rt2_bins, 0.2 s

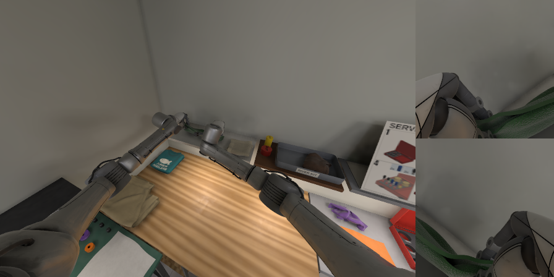R 851 54 396, 47 -7 -88, 87 -12 47, 2, tips 16 36 135, 26 53 135, 8 55 136, -11 52 132. L 917 263 397, 46 -14 -88, -84 26 -48, 3, tips 16 -38 134, 26 -56 136, 10 -60 137, -11 -51 131. Base. Head 8 35. Camera 146 14 861, 81 11 -58, 14 -99 0

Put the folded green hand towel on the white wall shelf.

0 124 130 124 128 127 128 255 128 128 128 128 128 128 128 128 128 128 128 128 124 130 124 127 128 128 255 128 128 128 128 128 128 128 128 128 128 128 128 128 128 128 128 128
